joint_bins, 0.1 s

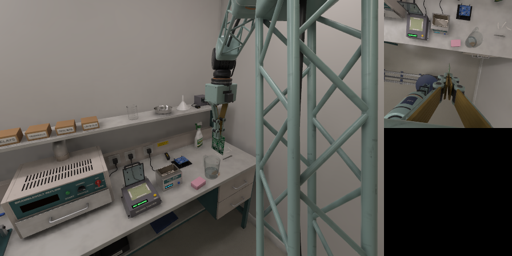R joints 34 16 100 0 64 -33, 581 -367 486, -1 0 -100, -2 -100 0, 0. Torso joints 208. Base. Head -35 22. Camera 57 156 815, 76 -53 -38, -57 -82 0

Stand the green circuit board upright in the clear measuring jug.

129 135 121 128 129 127 0 128 128 128 128 128 128
